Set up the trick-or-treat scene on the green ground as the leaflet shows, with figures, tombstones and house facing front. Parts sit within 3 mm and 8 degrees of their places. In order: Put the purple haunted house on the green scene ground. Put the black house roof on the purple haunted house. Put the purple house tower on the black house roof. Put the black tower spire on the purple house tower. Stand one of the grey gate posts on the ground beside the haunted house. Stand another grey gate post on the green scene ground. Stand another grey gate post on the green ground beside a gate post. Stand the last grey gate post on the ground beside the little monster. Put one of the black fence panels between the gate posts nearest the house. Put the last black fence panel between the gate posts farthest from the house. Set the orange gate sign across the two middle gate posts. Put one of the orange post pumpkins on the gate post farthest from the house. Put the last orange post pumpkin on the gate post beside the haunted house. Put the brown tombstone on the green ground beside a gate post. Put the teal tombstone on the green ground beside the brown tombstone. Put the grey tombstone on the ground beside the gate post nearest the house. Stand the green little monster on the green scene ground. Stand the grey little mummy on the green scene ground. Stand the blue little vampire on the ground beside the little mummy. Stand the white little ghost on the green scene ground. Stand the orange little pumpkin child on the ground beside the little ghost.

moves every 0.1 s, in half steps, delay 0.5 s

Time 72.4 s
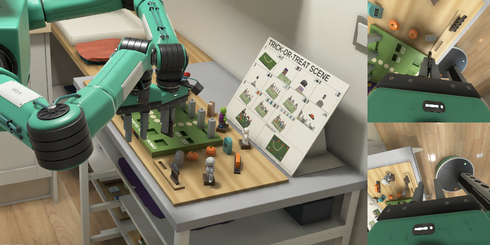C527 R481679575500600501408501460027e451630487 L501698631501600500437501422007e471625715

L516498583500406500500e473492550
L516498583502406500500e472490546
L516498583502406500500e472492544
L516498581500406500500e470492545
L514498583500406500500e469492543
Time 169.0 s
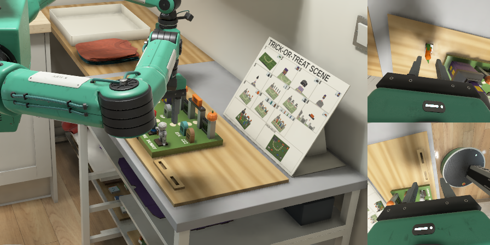C527 R497685608500600500408500460060e478630517 L497700760501600500544500410039e407632786

L499500496
L500508498
L500526498
L498544499
L498556499
L498558499
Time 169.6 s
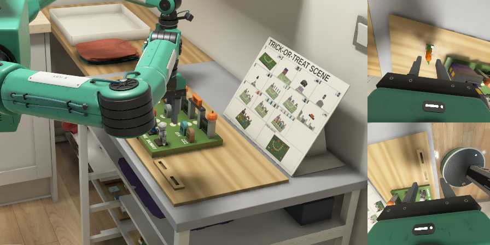C527 R497685608500600500408500460060e478630517 L498700761501600500545500411039e408632786

L498546499
L498530499500500500500e515502494
L500514498e513496495
L500502498e506504499
Le504504499
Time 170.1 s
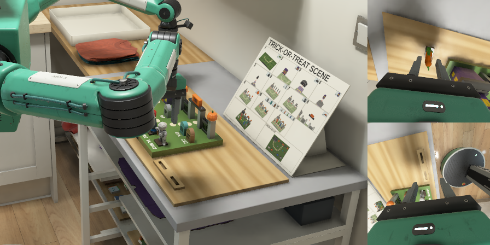C527 R497685608500600500408500460060e478630517 L498709760501600500545500411039e409635786

hold
hold
L500496498500500500461
hold
hold
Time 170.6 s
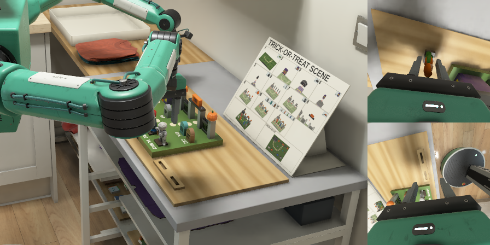C527 R497685608500600500408500460060e478629517 L498716760501600500545500411039e410637785

hold
hold
hold
L498482499
L497464497500502500500
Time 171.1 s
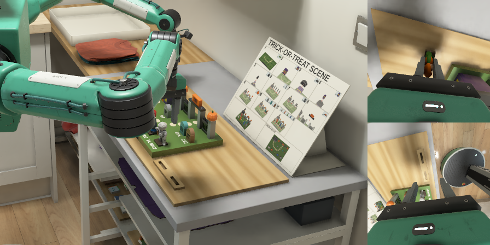C527 R497685608500600500408500460060e478630517 L498717761501600500545500411020e410637785

L495434489500506500500
L492412477500514500500
L482398453500532500500e497466497
Re500498500 L472400427500552502500
L463412400500570502500
L457430383500582502500
